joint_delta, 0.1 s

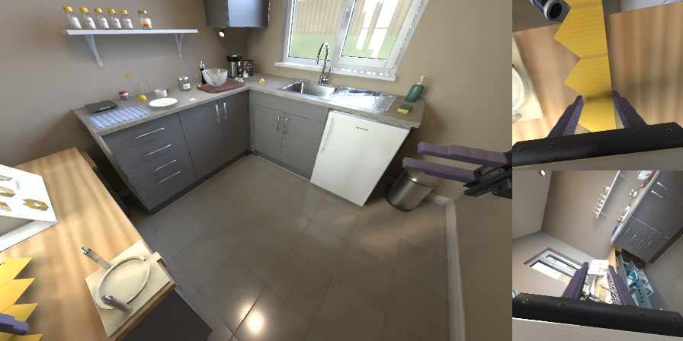R joints 85 86 -94 87 4 69 -30, 477 -319 375, 34 94 0, 32 -12 -94, 42. L joints 89 123 -114 110 81 -66 -138, 158 586 42, 0 0 -100, -80 60 0, 66. Torso joints 386. Base. Camera 155 6 585, 77 5 -64, 7 -100 0

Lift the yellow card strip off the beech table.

L499500505501502496500497 B500500500
